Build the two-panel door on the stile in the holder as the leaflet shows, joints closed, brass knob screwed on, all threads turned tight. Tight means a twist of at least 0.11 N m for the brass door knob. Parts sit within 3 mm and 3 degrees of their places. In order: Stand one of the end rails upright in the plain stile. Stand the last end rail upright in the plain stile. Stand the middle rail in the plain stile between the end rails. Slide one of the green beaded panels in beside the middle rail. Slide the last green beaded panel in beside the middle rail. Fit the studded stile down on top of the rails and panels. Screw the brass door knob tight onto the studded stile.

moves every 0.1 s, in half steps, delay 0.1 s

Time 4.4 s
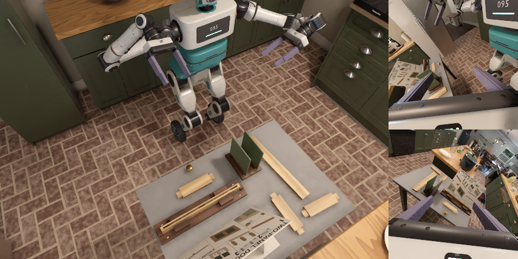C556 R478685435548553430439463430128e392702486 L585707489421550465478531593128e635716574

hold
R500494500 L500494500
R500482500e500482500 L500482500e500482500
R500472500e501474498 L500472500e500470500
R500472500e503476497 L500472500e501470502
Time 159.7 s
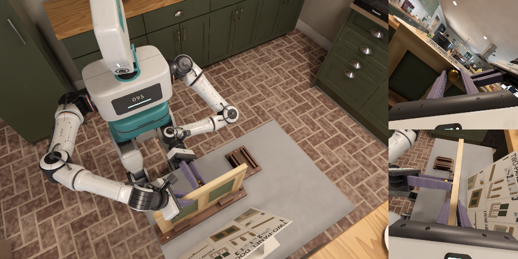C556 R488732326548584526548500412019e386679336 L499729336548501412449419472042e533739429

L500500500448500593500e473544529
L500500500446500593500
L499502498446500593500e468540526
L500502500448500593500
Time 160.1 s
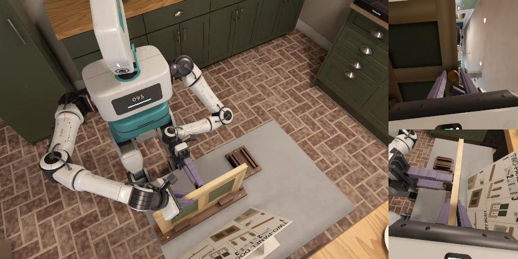C556 R488732326548584526548500412019e386679336 L499729336548500412516402508042e527749435

L500500500448500593500
L498500501448500593500e457538525
L500500500460500570500
L500500500481500533500
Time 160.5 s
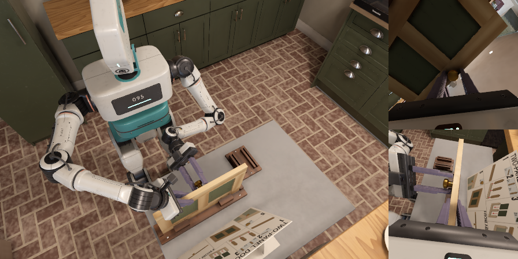C556 R488732326548584526548500412019e386679336 L499729336548500412573445540042e519758441

hold
L499500498
L499500498500500500493
hold
hold
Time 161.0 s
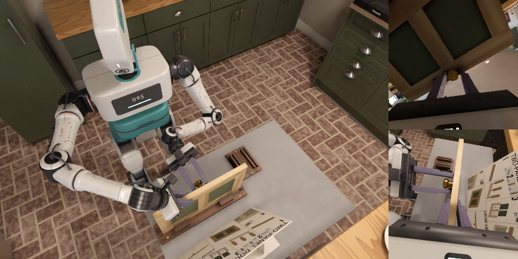C556 R488732326548584526548500412019e386679336 L499729336548500412581460544042e517760442

L500502500500500500493
hold
L502500499502500499493
hold
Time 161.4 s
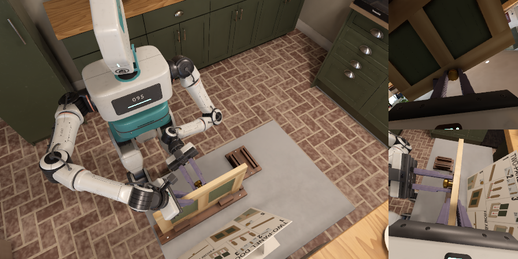C556 R488732326548584526548500412019e386679336 L499729336548500412581461544031e517760442

hold
L500500500511500480500
L500500500533500442500e528476483
L500500500548500415500
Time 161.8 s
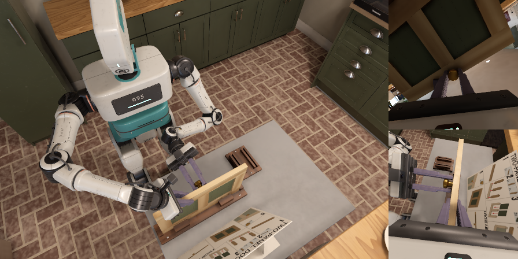C556 R488732326548584526548500412019e386679336 L499729336548500412578454542031e517759442

L500500500552500407500e542458473
L500500500552500407500
L500500500552500407500
L500500500552500407500e536456473
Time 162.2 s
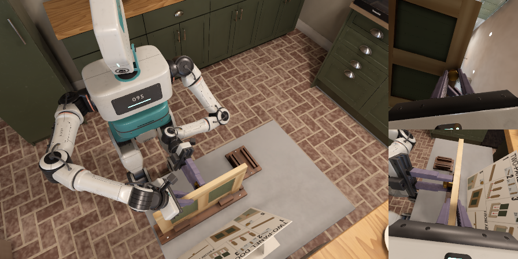C556 R488732326548584526548500412019e386679336 L499729336548501412529405515031e526751436

L500500500552502407500
L502500499552502407500
L500500500552500407500e527450471
L500500500552500407500
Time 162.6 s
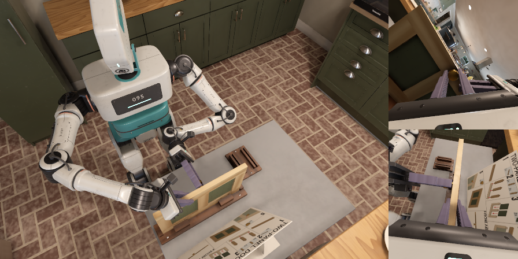C556 R488732326548584526548500412019e386679336 L499729336548501412461411478031e532741430

L500500500552500407500
L500500500551502405500
L500502500553502405504e514442471
L500502500553500405500
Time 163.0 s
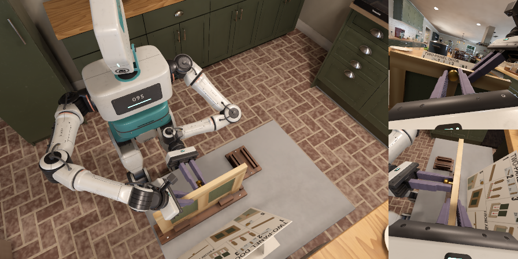C556 R488732326548584526548500412019e386679336 L499729336548500412416470454031e536730424

L502502499553500405500
L502502499554500407500
L500500500554498407500e498434465
L499500498553498405500
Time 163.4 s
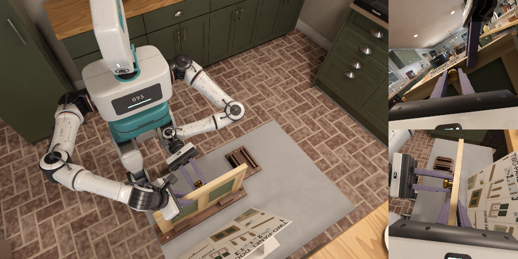C556 R488732326548584526548500412019e386679336 L499729336548500412423547458032e538718418

L499500498554500407500
L500500500556500406500
L499500498556500406500
L499500498541500427500
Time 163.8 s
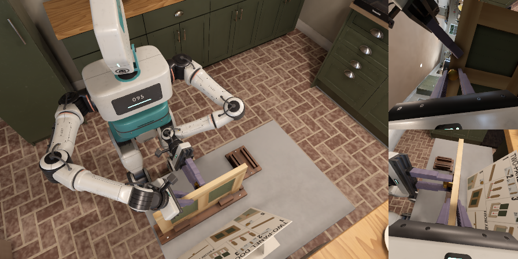C556 R488732326548584526548500412019e386679336 L499729336548500412477596487032e536703411

L500500500521500465500
L500500500
L500500500501500498500
hold
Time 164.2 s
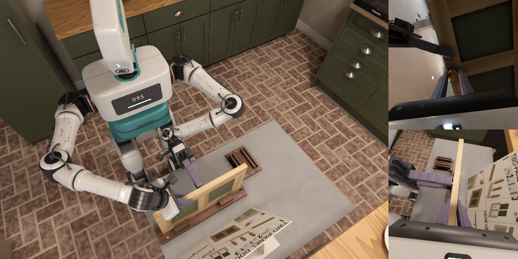C556 R488732326548584526548500412019e386679336 L499729336548500412510599506031e533696408

hold
R500504500500500500531 L500500500500500500517
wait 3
R500500500
hold
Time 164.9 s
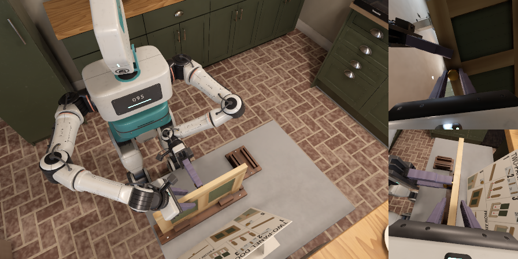C556 R488733326548584526548500412050e386679336 L499729336548500412510599506047e533696408

Le491486492
Re502500499 L499502498e483466484
Le478454482
Le473450481
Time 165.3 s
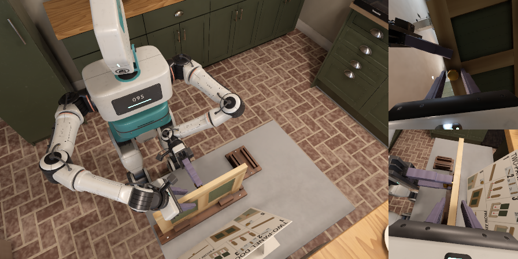C556 R488732326548584526548500412050e386679336 L499729336548500412510599506048e532693406

R498494499 L498500507e470460482
R495478497 L489500520e475478485
R490458495 L478498532e453454474
R485444492e496468507 L474488539e399398461
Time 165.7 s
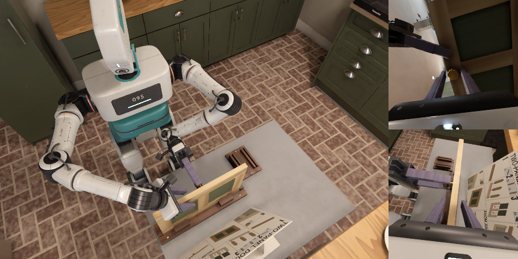C556 R488730326548584526548500412050e386678336 L498729338548500412510599506048e526685403

R480434489 L477476540e374380471
R477426486 L484454536e406396499
R475422485 L490434528
R473420485 L490422522
